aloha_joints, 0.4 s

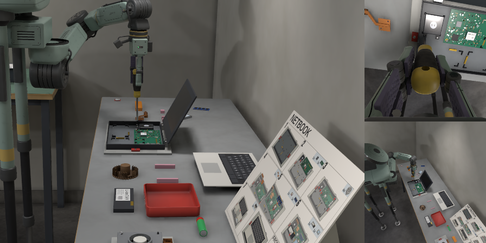R joints -81 107 58 129 -124 -102 -65, 523 54 186, 0 0 -100, 14 -99 0, 31. Torso joints 598. Base. Camera 486 -1881 592, 10 96 -28, 99 -9 4
[-1.411, 1.861, 1.014, 2.257, -2.162, -1.782, -1.140, 0.26, 0.598, 0.000, 0.000, 0.000]

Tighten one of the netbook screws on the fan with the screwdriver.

[-1.410, 1.848, 1.016, 2.267, -2.148, -1.788, -0.273, 0.18, 0.598, 0.000, 0.000, 0.000]
